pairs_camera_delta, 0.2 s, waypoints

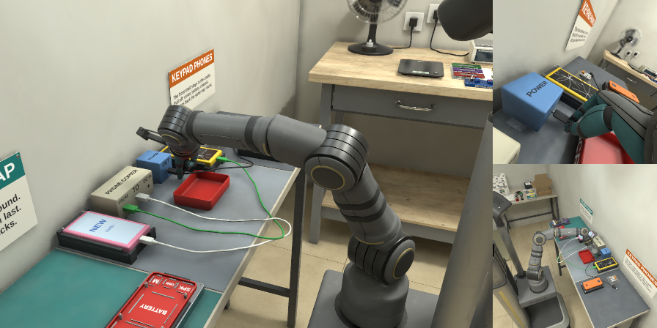R -152 23 1040, -29 78 55, 41 -42 81, 0, tips 12 34 105, 14 44 106, 5 37 61. Base. Camera 1377, 0 -89 -46

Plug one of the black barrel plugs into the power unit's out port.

position x=-3 y=-1 z=+1 rotation rx=+0.1 ry=-0.1 rz=+0.0 thumb thumb_x=+3 thumb_y=+19 thumb_z=-8 index index_x=+4 index_y=-20 index_z=-9 middle middle_x=+0 middle_y=+0 middle_z=-3
